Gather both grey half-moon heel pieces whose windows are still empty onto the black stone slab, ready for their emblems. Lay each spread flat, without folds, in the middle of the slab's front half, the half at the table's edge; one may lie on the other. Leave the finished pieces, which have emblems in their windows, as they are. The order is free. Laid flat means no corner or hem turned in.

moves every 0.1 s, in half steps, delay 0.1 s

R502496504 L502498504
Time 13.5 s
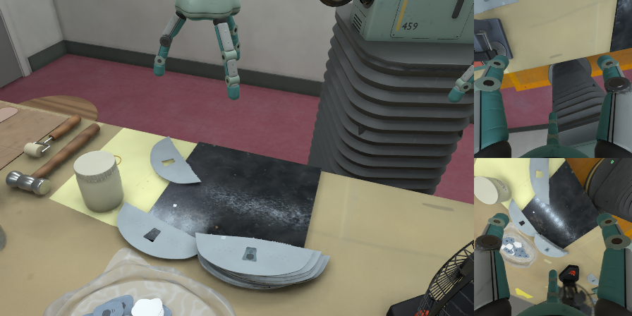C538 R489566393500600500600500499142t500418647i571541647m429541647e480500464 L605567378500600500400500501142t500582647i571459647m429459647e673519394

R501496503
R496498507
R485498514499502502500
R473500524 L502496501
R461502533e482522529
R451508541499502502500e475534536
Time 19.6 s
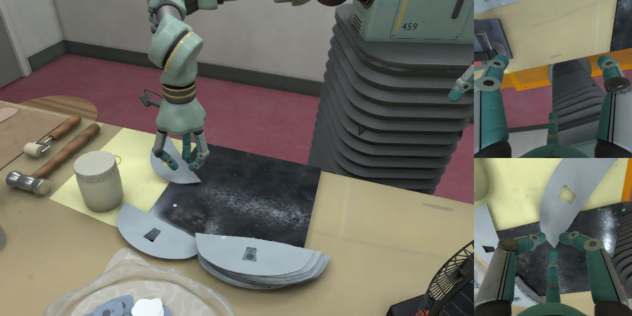C538 R474622401499600500588501548025t500478646i518510647m482510647e466555470 L605567378500600500400500501142t500582647i571459647m429459647e673519394

R501540507
R502534505
R501524503
hold
hold
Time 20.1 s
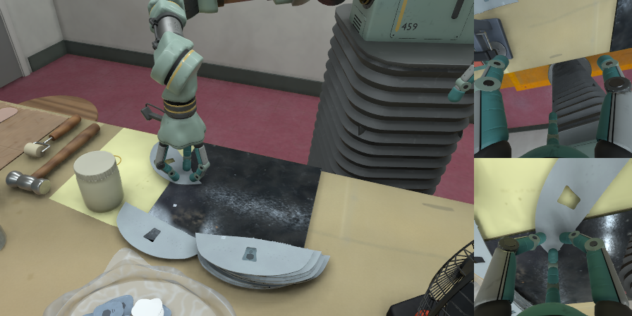C538 R474628401499600500588501548026t500479646i518510646m482510646e466556470 L605567379500600500400500501142t500582647i571459647m429459647e672519394

hold
Rm499500501
Rt500501501
R506504501500498500500
R517504503500494500500t500504499i495497498m505497498
R535504504500488500500t500508497i490494496m510494496
R557504505501480498500t500506497i492496497m508495497
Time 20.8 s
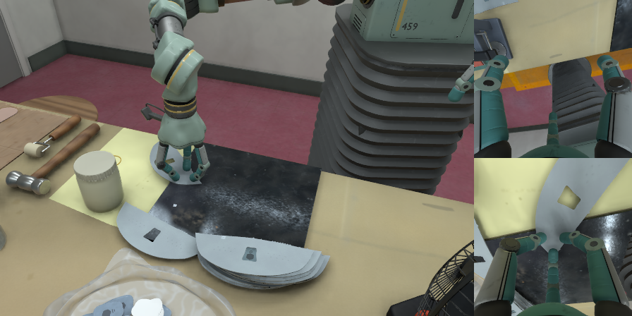C538 R475628401499600499587501550022t500481646i516509645m484510646e466557470 L605567379500600500400500501142t500582647i571459647m429459647e672519394

R577500507501474498500t500502499i497498499m503498499
R595498507500468500500t500498501i501501501m498500501
R606498507500462500500t500497502i503501502m497501502
R612500508500460500500t500493503i508504503m492504503
R614500509501458498500t500492503m492505503
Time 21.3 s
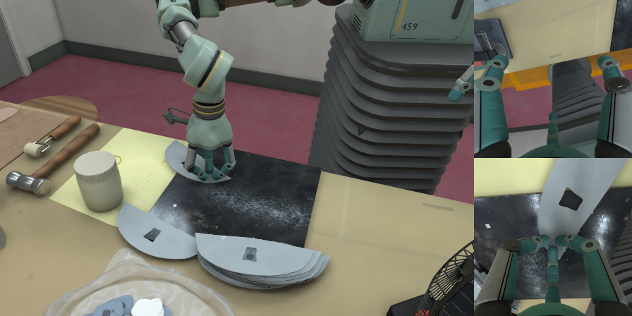C538 R490629402499600499577501564011t500485644i511507644m489506644e467560468 L605567378500600500400500501142t500582647i571459647m429459647e672519394

R614502509503458499500t500492503i507505503m492505503
R615502512503456499500t500493502i506505502m493505502
R615504512503456499500t500494502i505505502m493505502
R609504514501458498500i505505502
R601504513501462498500m494504502
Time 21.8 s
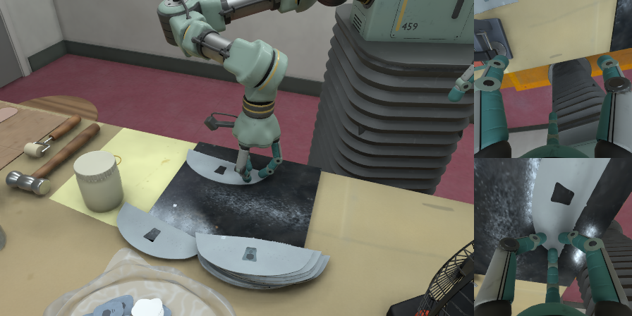C538 R515628403499600500551501586025t500479646i518509646m483510646e471570457 L605567378500600500400500501142t500582647i571459647m429459647e672519394

R584504510501468498500i504505502
R566504510502474501500t500496502
R546504508502482501500m495504502
R531504506500488500500i504505502
R519500506501494498500i504505502m495504503
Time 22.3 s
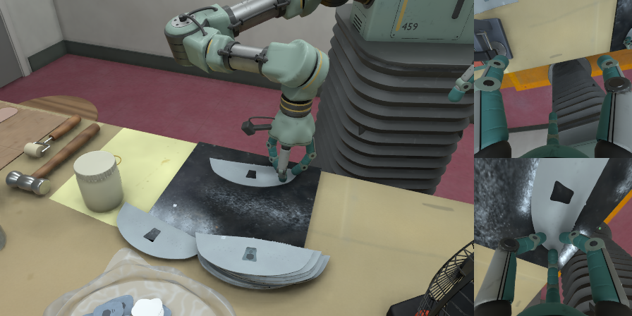C538 R529628405499600499534501594026t500479646i518510646m482510646e475574449 L605567378500600500400500501142t500582647i571459647m429459647e672519394

R511488504m495503503
R507482504
Rt500498501
Rt500502499i498498499m502499499
R501494503t500504499i497496499m504497498
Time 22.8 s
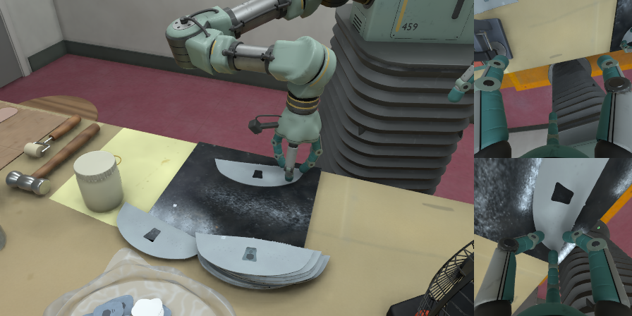C538 R531626405500600500531500595035t500475648i522514648m477513649e476574447 L605567378500600500400500501142t500582647i571459647m429459647e672519394

hold
Rt500502499
hold
hold
R500496500
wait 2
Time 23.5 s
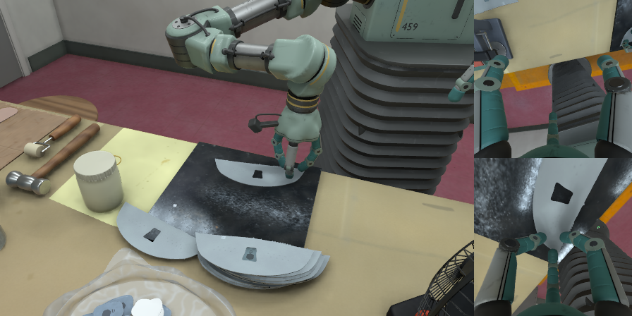C538 R531626405500600500531500595027t500479646i519511647m481511647e476574447 L605567378500600500400500501142t500582647i571459647m429459647e672519394

R502498501
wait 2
R501500503500490500500
R500500504500480500500
R497502505500472500500
R497502505500472500500
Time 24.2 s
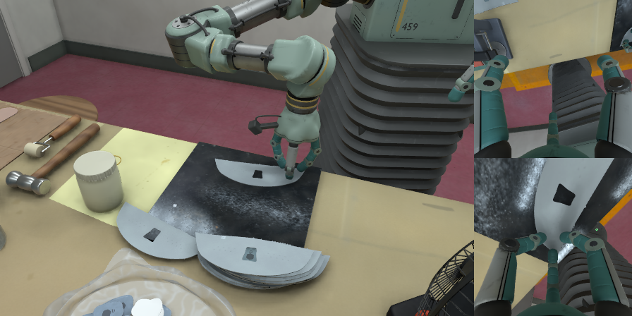C538 R531626405500600500525500597027t500479646i519511647m481511647e476573448 L605567378500600500400500501142t500582647i571459647m429459647e672519394

R500508504
R501514503
R503512502500502500500
R504506500500508500500
R505504498500516500500i499500500
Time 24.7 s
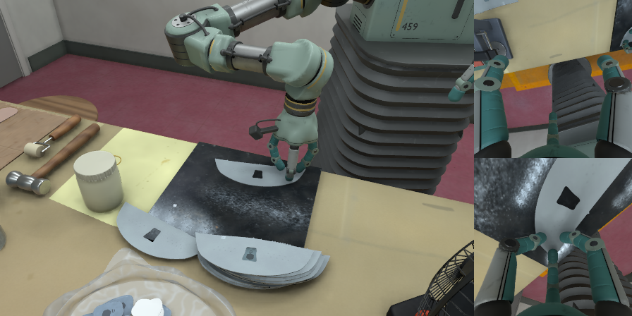C538 R531628406500600500515500599027t500479646i519510647m481511647e475573448 L605567379500600500400500501142t500582647i571459647m429459647e672519394

R505504498500520500500
R505504498500522500500
R504504500500518500500
R503504502500514500500
Ri498501500
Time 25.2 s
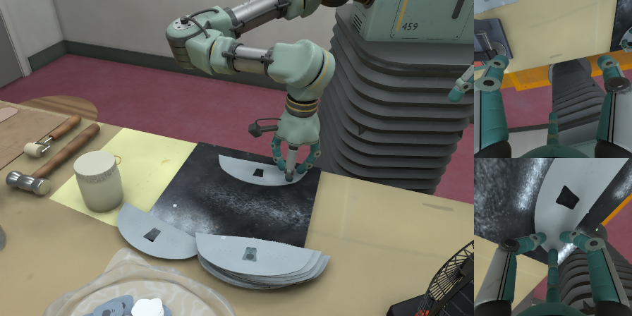C538 R531628405500600500528500596027t500479646i519510647m482511646e476574448 L605567378500600500400500501142t500582647i571459647m429459647e672519394

R502494501
R502484501
R502482501i498501500
Ri499500500
Ri501500500
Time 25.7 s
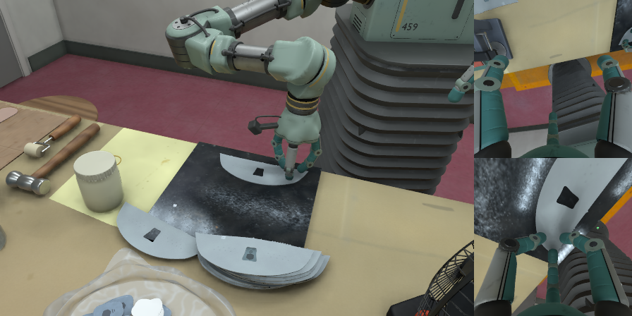C538 R531626405500600500530500595026t500479646i517511647m481511647e476574447 L605567378500600500400500501142t500582647i571459647m429459647e672519394

hold
hold
R493480496497502501500
R481464489496502502500
R457452474494502503500
R435456461491502504500
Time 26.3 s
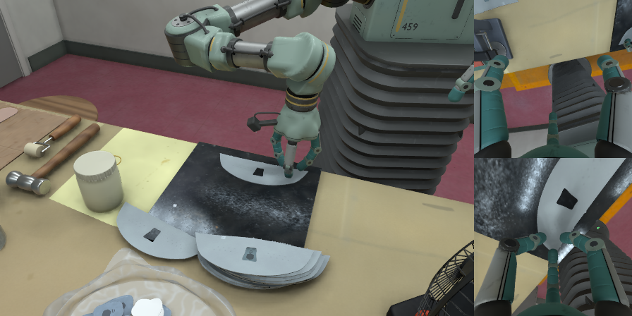C538 R530624404500600499531501595027t500479646i518511647m481511647e475572448 L605567378500600500400500501142t500582647i571459647m429459647e672519394

R415464447489502503500
R402474438488502505500
R397482435488502505500
R395488434488502505500
R394490436488502505500
